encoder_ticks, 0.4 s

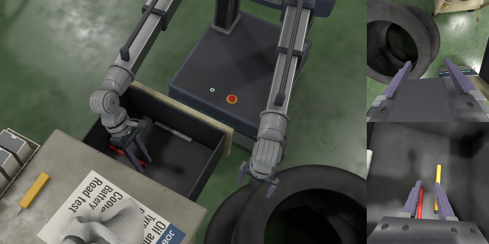R joints -6 195 183 32 -79 90, 858 34 830, 14 53 -84, 99 0 16, 31. L joints 14 147 170 0 -90 -14, 746 344 791, 0 0 -100, 0 -100 0, 80. Torso joints 541. Camera 1315 417 2174, -42 -23 -88, -49 87 0
1983,195,183,2407,1149,3068,31,2208,147,170,2048,1024,1888,80,541

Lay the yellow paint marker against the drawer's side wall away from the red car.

1979,201,189,2388,1209,3045,31,2208,147,171,2048,1023,1888,80,541
